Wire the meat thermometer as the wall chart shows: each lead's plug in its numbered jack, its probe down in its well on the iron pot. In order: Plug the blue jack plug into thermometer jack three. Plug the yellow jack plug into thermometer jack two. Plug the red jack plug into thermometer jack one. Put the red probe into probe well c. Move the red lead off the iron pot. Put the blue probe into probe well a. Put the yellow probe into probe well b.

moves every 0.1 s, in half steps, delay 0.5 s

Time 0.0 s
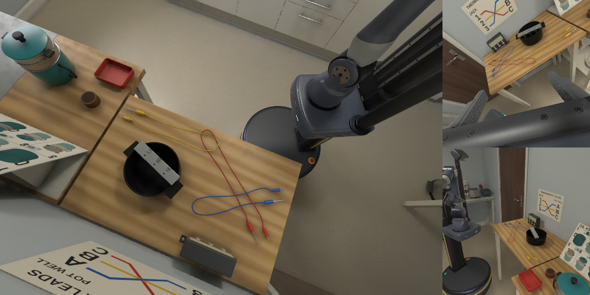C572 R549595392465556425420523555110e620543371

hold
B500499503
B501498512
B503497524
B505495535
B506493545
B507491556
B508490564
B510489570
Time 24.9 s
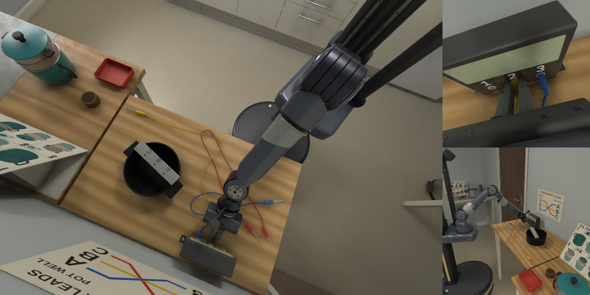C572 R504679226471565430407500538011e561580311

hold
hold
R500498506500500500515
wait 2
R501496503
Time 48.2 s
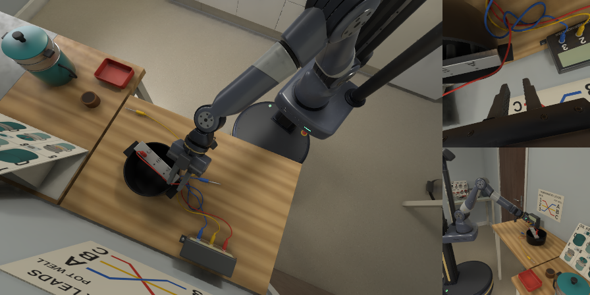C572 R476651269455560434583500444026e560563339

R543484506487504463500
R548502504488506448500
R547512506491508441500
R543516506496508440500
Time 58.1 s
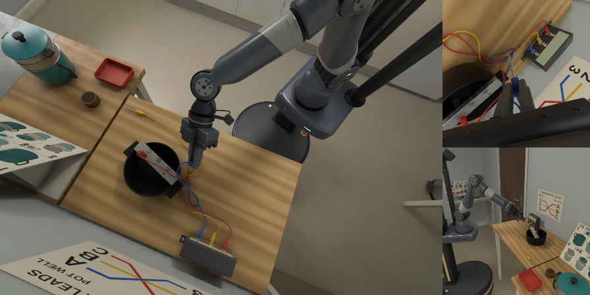C572 R487643284478567429569459440013e566556350

R486522492
R499506497
hold
hold
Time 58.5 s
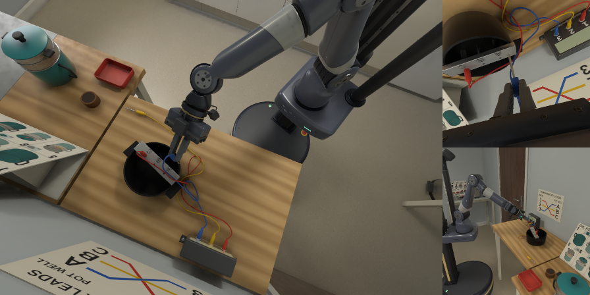C572 R474640287458561432582493443013e564557350

R493502486
R482504474
R479506470
R485504477
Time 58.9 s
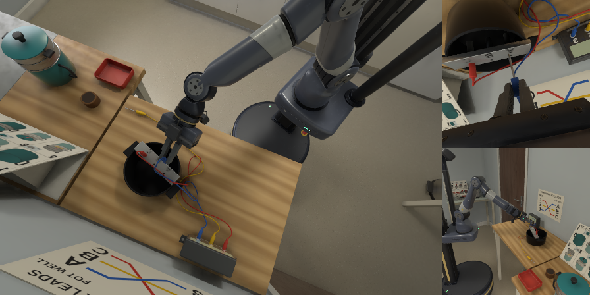C572 R469644286455560434583500444013e560560348

R493504486
R499504497
R501506503
R501508503
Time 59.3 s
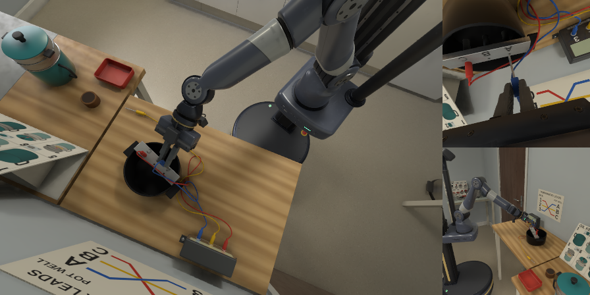C572 R466645282455560434583500444013e557562346

R502510501
R502512501
R502508501
hold
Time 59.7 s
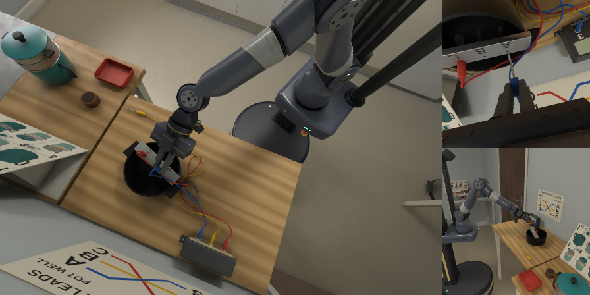C572 R465646280455560434583500444013e556564344

hold
hold
hold
R502512501
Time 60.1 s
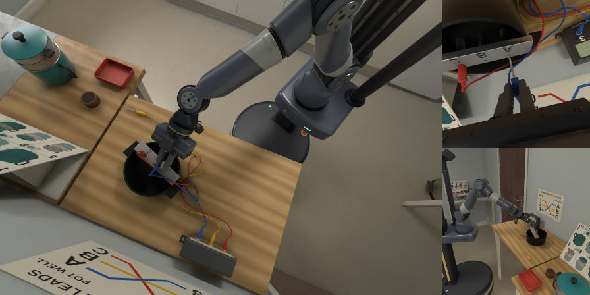C572 R464648280455560434583500444013e555564344

R502524501
R500532500
R502530501
R502532501
R502528501
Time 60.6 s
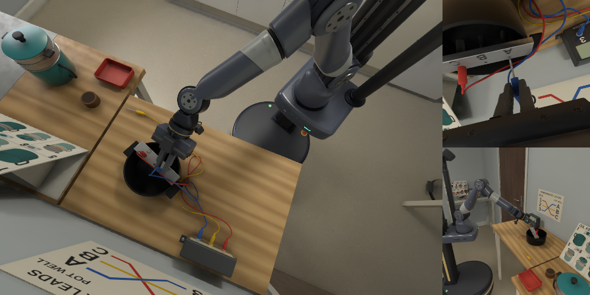C572 R464650280455560434583500444013e555565344

R500526500
hold
R502504501503500499500
hold
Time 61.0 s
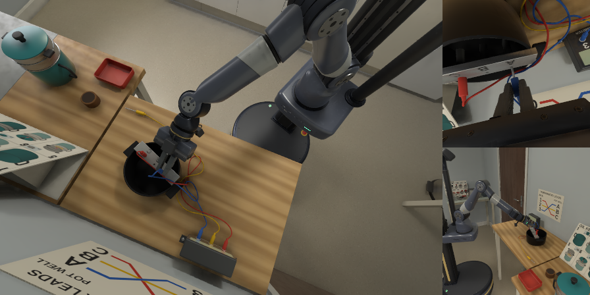C572 R464654280455559433583500444013e553567343

hold
R502510501
R502518501
R502522501
